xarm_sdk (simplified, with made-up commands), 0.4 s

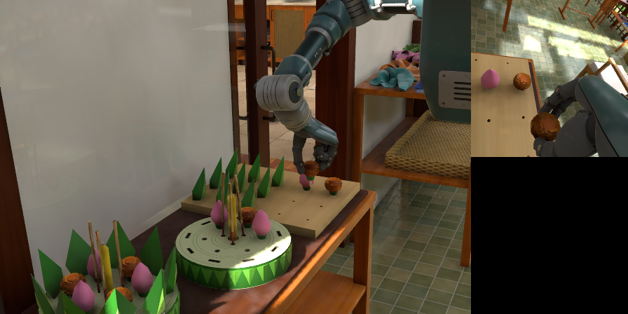R 391 -171 147, 14 -10 -98, -55 -83 0, 30, tips 15 23 124, 24 68 125, 7 69 125, -10 41 61, -22 41 55. Base. Camera -67 937 601, 47 -81 -34, -87 -49 -4
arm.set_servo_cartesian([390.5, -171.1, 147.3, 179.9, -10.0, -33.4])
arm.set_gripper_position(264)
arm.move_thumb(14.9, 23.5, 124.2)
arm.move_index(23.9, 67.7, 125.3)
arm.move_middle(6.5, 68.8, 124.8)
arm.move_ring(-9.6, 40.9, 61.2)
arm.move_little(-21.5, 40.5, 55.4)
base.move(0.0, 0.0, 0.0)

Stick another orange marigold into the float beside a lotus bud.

arm.set_servo_cartesian([402.2, -74.5, 208.3, 179.8, -9.9, -40.0])
arm.set_gripper_position(128)
arm.move_thumb(15.6, 27.3, 123.8)
arm.move_index(23.6, 65.1, 124.7)
arm.move_middle(6.4, 66.5, 124.1)
arm.move_ring(-9.6, 41.1, 61.2)
arm.move_little(-21.3, 40.6, 55.3)
